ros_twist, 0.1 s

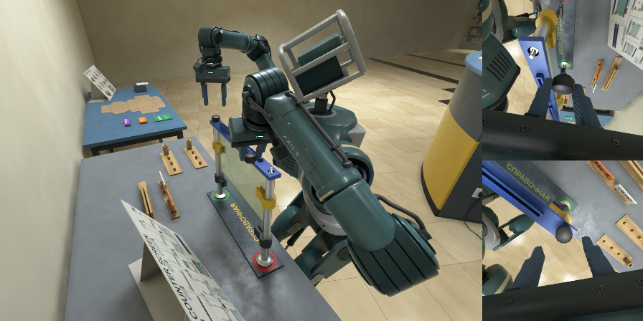R 359 -154 445, -2 1 -100, 96 -27 -2, 56. L 273 203 428, 5 -48 -88, 99 14 -2, 30. Base. Camera 340 710 721, -7 -85 -52, -100 9 0

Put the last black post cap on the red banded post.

right_twist: {linear: {x: 0.000, y: 0.000, z: 0.000}, angular: {x: 0.00, y: 0.00, z: 0.00}}
right_gripper: {position: 0.056}
left_twist: {linear: {x: -0.117, y: -0.004, z: -0.020}, angular: {x: 0.00, y: 0.00, z: 0.00}}
left_gripper: {position: 0.000}
cmd_vel: {linear: {x: 0.000, y: 0.000}, angular: {z: 0.00}}
